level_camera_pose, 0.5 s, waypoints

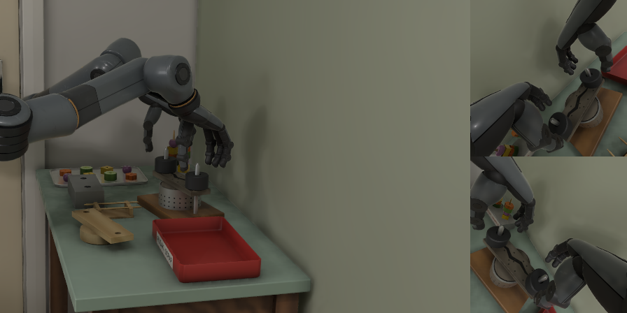R -56 409 1598, 0 100 0, 71 0 71, 61, tips 17 8 124, 27 86 125, 6 86 125, -16 86 121. L -133 407 1722, 0 100 -1, -98 0 -17, 62, tips 17 -8 124, 27 -86 125, 6 -86 125, -16 -86 121. Camera 1344, 1 24 97, 100 -5 0
R486602650500600500571500571061t500500500i500500500m500500500r500500500 L467602680500600499402500483062t500500500i500500500m500500500r500500500

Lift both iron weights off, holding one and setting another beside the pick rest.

R486610649500600500571500571061 L466610681500600500402500483062m500499500
